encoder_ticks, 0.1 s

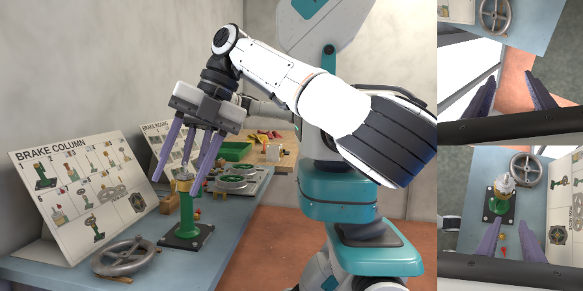R joints 94 22 -75 101 -88 77 -1, 452 57 1007, 16 45 -88, 98 -17 9, 36. L joints 127 83 -93 125 -90 106 -36, 389 404 1060, 38 18 -91, -88 -22 -41, 60. Torso joints 303. Camera 226 902 1219, 17 -97 -18, -99 -17 -1
3120,2303,1190,3202,1050,2921,2038,36,3496,2989,994,3475,1029,3250,1644,60,303

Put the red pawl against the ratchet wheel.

3124,2265,1124,3138,1066,3020,1914,36,3496,2989,993,3474,1029,3250,1644,60,303
